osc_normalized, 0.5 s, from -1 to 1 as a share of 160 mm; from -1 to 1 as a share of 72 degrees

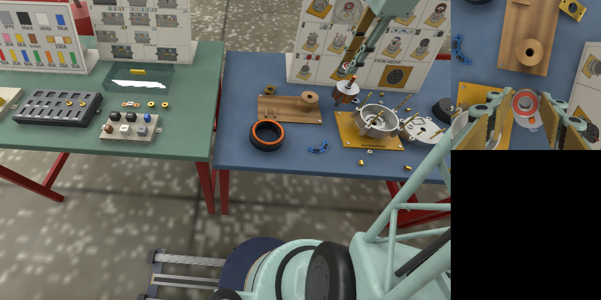R 682 -163 1027, 1 0 -100, 100 3 1, 45. Base. Camera 48 215 1443, 53 3 -85, 7 -100 0

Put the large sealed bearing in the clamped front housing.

[-0.386, -0.509, 0.066, 0.006, 0.004, -0.022, 0.60, 0.000, 0.000, 0.000]
